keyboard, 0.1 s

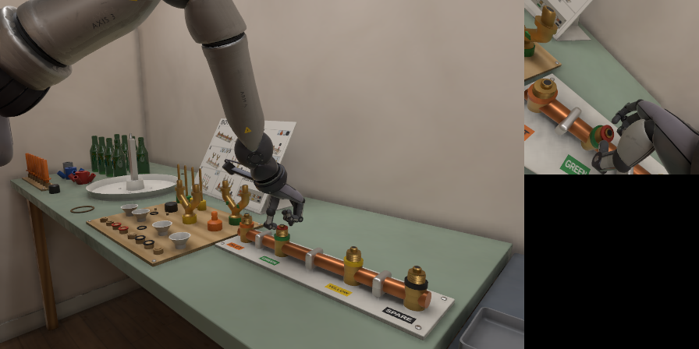R 39 261 702, -8 100 4, 80 4 60, 20, tips 14 17 91, 14 63 92, 6 37 62, -8 34 55. Base. Camera 318, 0 20 98, 100 1 0

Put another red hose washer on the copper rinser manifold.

> r5 x1
